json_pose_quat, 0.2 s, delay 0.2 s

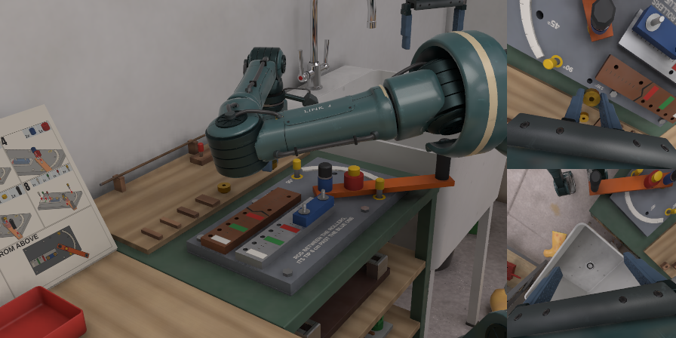R 481 2 265, 0 0 -100, 0 100 0, 110. L 402 400 71, 2 0 -100, -82 58 -1, 27. Base. Camera -681 700 581, 88 -21 -42, -26 -97 -5
{"right": {"position": [0.481, 0.002, 0.265], "rotation": [0.000, 0.000, -1.000, 0.000], "gripper": 0.110}, "left": {"position": [0.402, 0.400, 0.071], "rotation": [0.007, -0.459, 0.888, -0.005], "gripper": 0.027}, "base": [0.000, 0.000, 0.000]}

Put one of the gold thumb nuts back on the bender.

{"right": {"position": [0.481, 0.001, 0.264]}, "left": {"position": [0.313, 0.353, 0.095], "rotation": [0.001, -0.692, 0.722, -0.005], "gripper": 0.000}}
